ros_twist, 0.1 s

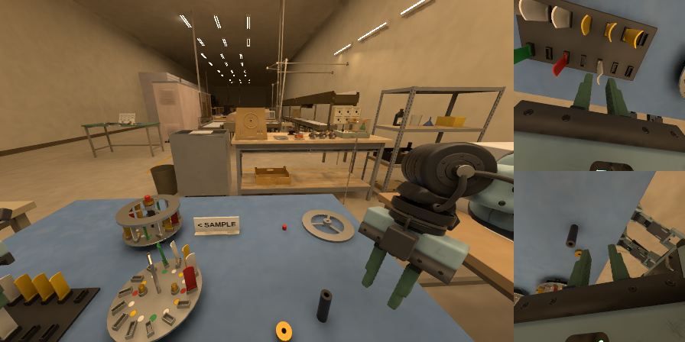R 414 -217 155, -12 24 -96, -87 -49 -1, 28. L 453 470 103, -1 0 -100, 0 -100 0, 22. Base. Camera 228 -4 434, 93 -4 -35, -5 -100 0

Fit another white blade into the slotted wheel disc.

right_twist: {linear: {x: 0.000, y: 0.000, z: 0.000}, angular: {x: 0.00, y: 0.00, z: 0.00}}
right_gripper: {position: 0.028}
left_twist: {linear: {x: -0.011, y: 0.003, z: -0.075}, angular: {x: 0.00, y: 0.00, z: 0.00}}
left_gripper: {position: 0.022}
cmd_vel: {linear: {x: 0.000, y: 0.000}, angular: {z: 0.00}}
